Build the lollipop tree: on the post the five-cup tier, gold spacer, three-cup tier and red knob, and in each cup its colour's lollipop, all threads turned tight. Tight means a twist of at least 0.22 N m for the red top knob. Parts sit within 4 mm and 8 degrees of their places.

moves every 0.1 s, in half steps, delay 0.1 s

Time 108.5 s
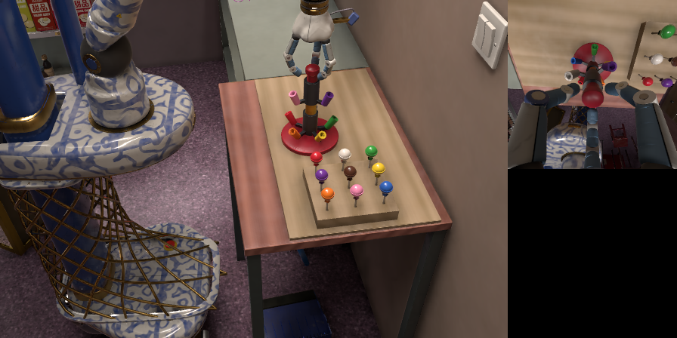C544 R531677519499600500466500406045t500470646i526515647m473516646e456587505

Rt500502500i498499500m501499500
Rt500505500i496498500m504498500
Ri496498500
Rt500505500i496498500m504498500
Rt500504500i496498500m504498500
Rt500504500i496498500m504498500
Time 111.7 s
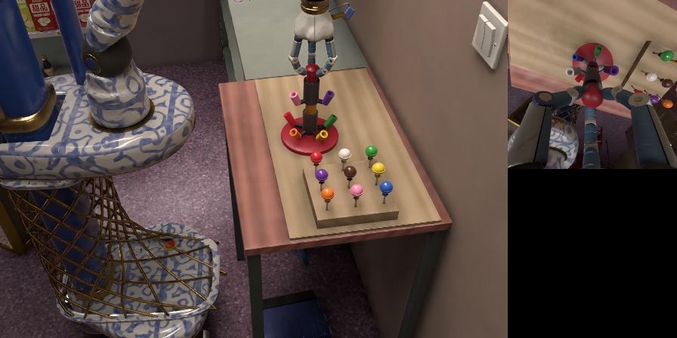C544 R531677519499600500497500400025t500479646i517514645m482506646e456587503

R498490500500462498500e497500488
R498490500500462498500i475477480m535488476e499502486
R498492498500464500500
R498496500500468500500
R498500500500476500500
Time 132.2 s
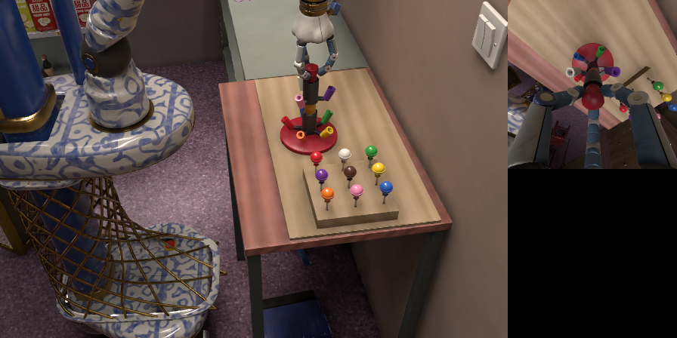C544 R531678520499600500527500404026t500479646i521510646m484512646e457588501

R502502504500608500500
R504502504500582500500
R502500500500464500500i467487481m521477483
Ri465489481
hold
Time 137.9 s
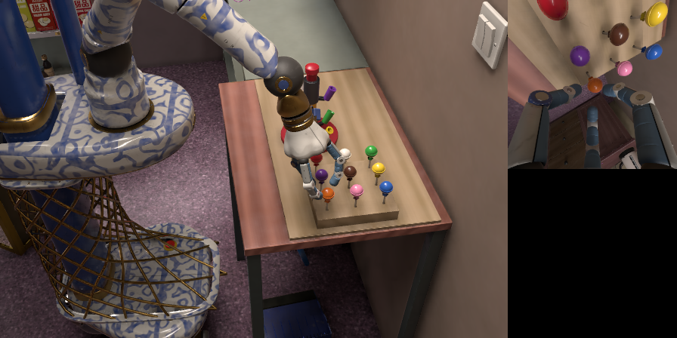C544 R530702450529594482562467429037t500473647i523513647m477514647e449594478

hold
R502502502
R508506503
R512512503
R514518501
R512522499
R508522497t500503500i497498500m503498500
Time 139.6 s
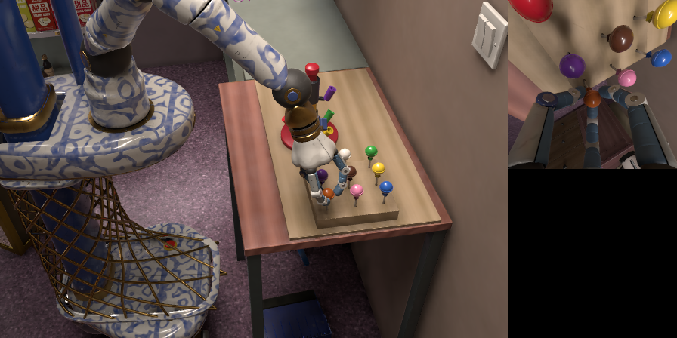C544 R534708450529594482562467429022t500481647i517510647m484509646e455598476

R500482500
R498468502
R494456503502500500500
R481452510508502497500
R468458521514504495500
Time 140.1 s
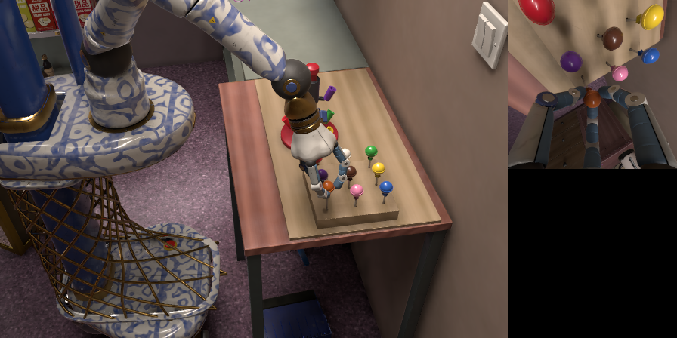C544 R534702450529594483562468429022t500481647i517510647m484509646e452595477

R453470536521506492500
R446484549527510490500t500508497i490494495m509495496e431478494
R451492560531510487500t500509496i489493494m510495495
R462494572533510487500t500510496m511494495
R475494580533510487500
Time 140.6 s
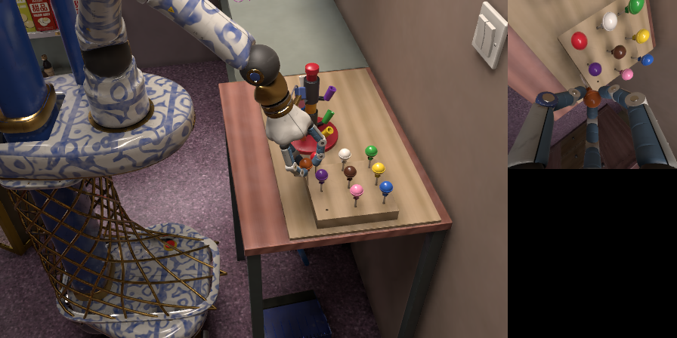C544 R522695461536593499555478419022t500481646i516510647m484509646e436588478

R483494586533512487500
R487496585531510487500
R489500583529510487500
R492506567525508490500
R494510551519506492500
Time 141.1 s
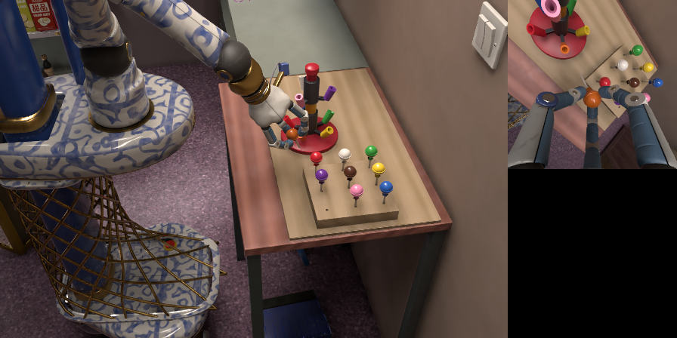C544 R517693483547586519544496411021t500481646i516510647m484509646e425587476

R499512530
R499510516506500497500t500506498i492494496m507496497
R501506506
R500502500
Rt500507497
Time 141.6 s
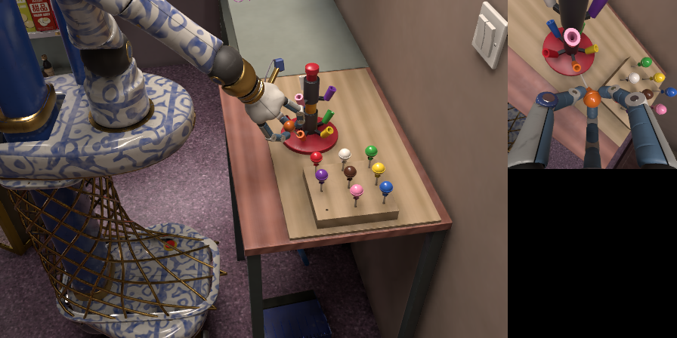C544 R516696491551582526542503409022t500481647i517509647m484509646e424590472

hold
hold
hold
R502500504498500502500
R505500510498498504500
R509500515499498506500
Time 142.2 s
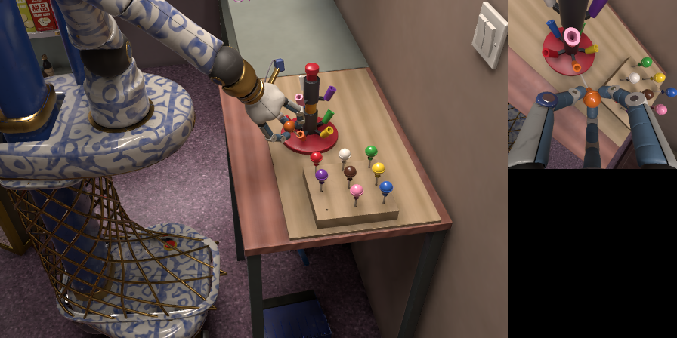C544 R517696492550583526542503409022t500481647i517509647m484509646e425589473

R510500519499496506500
R510506521497498506500
R510514517
R507518515
R505522514500498500500
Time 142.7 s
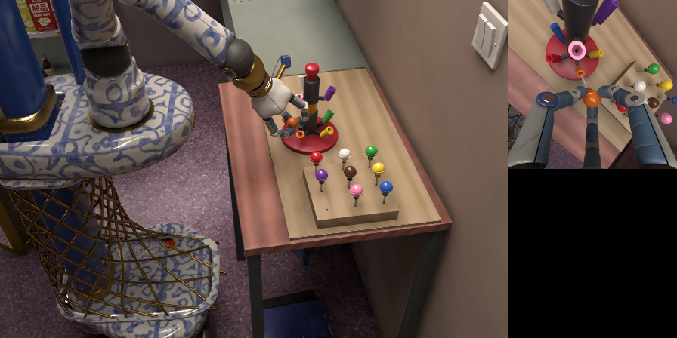C544 R519697496546585525544503410022t500481647i517509647m484509646e431588476

R507522515
R507522515
R505518512
R503510506
R500504502
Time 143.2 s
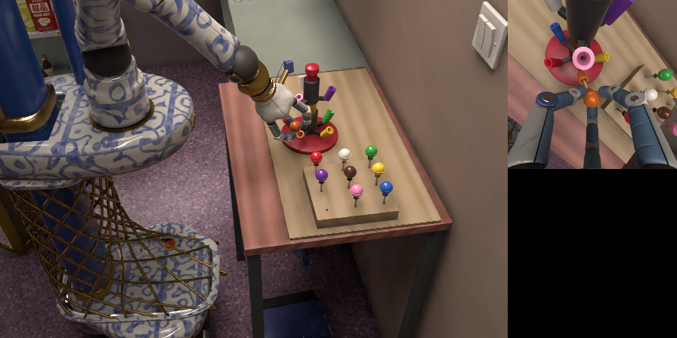C544 R520703500545585525544503410022t500481647i517509647m484509646e437590475

hold
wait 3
Rt500504499i496497499m504498499
R500498500t500501500i499500500m501500500
Rt500499500i501500500m499500500
Rt500498499i501501499m499501499
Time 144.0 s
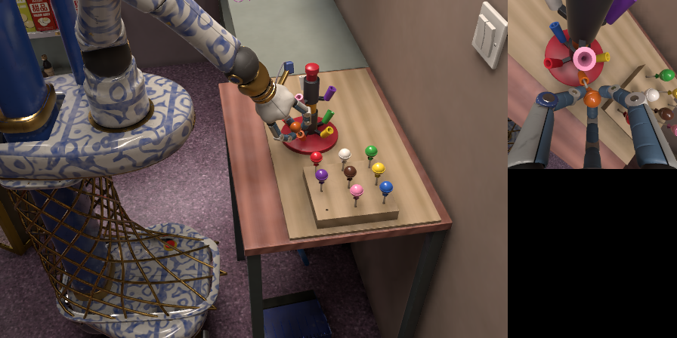C544 R520703500545585525544503410023t500480647i517510647m483510647e437590475

Rt500498499i502501499m498501499
Rt500497500i502501500m497501500
Rt500494500i505503500m495503500
R498496498t500495500
R494490497m497502500
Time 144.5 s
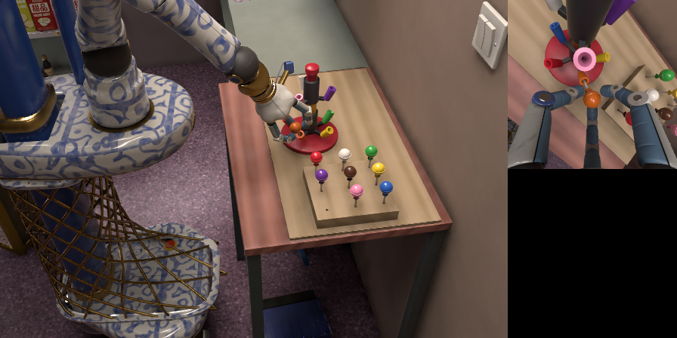C544 R520703500545585525544503410031t500476647i520512647m480512646e437590475

R490480495
R483466489
R486460479498500500500
R499462468496498500500e470492505
R520472456492494501500
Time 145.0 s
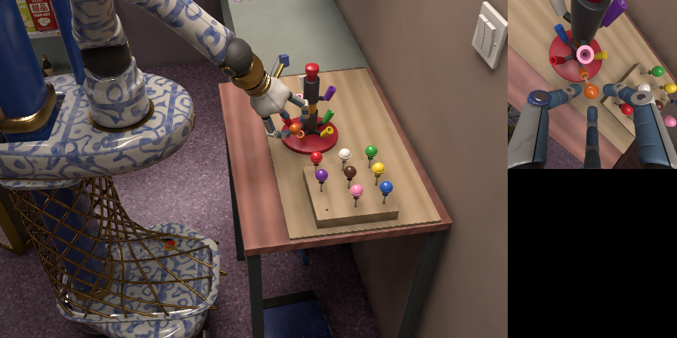C544 R517697497545586525544502410038t500473646i523514647m477513646e430587478

R543486442488492503500
R563498434484492503500
R570504430482490504500
R574504425482490502500
R574504425482492502500
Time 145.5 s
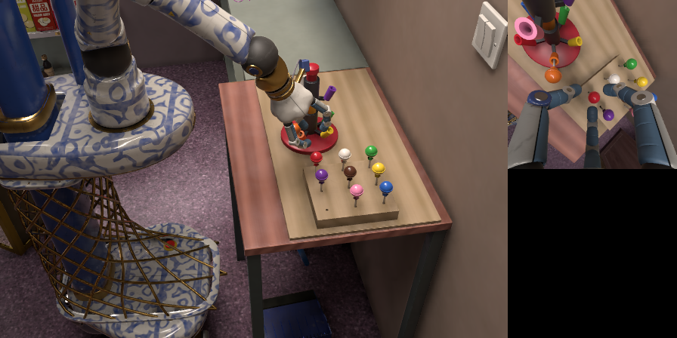C544 R530694482542589518551493414038t500473646i523514647m477513646e437591475

R576506425480492502500
R576506425480490502500
R574508427480490502500e561550481
R571510434482492502500
R563516442484492501500
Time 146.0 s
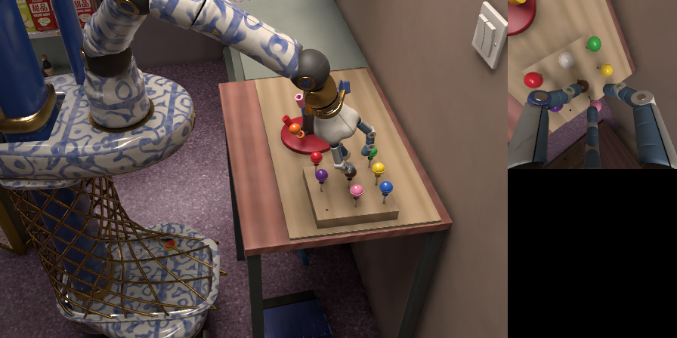C544 R550696462538592507559482422038t500473646i523514647m477513646e454602470

R551522460488494501500
R536522475492498499500
R521520488
R510512497
R502504500498500500500
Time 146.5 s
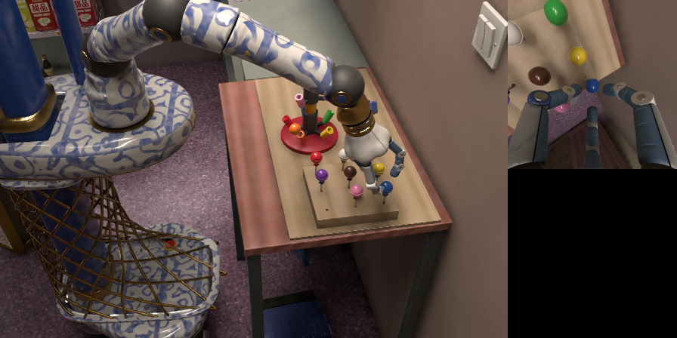C544 R562701452537593501563476426038t500473646i523514647m477513646e465613468

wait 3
R500500500
hold
hold
R502506502
R506514503
